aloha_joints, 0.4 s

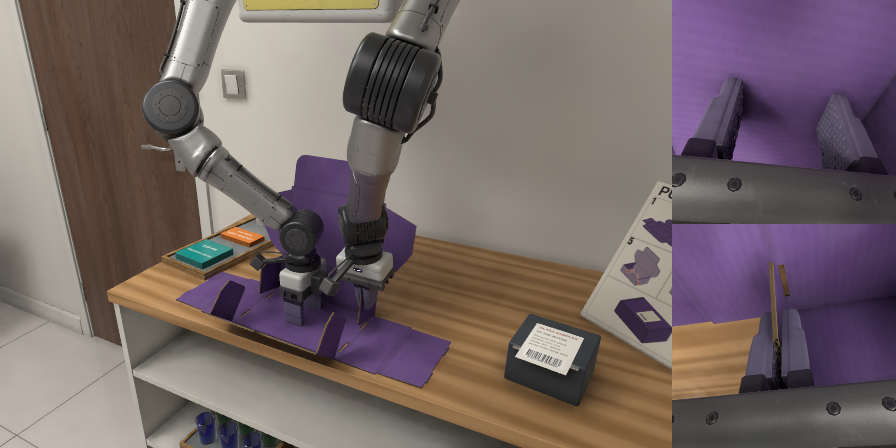R joints -58 1 -21 95 -36 -33 41, -79 -115 62, 17 0 -99, 1 100 0, 3. L joints -36 6 -56 75 -33 -53 -18, -110 11 15, 0 0 -100, 100 -1 0, 60. Torso joints 729. Base. Camera -866 -492 581, 80 46 -38, 49 -87 -1
[-0.632, 0.111, -0.970, 1.312, -0.578, -0.930, -0.314, 0.64, -1.019, 0.020, -0.365, 1.656, -0.629, -0.584, 0.720, 0.03, 0.729, 0.000, 0.000, 0.000]

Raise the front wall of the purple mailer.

[-0.625, 0.104, -0.963, 1.287, -0.582, -0.910, -0.296, 0.64, -1.002, 0.011, -0.364, 1.603, -0.635, -0.575, 0.724, 0.00, 0.727, 0.000, 0.000, 0.000]
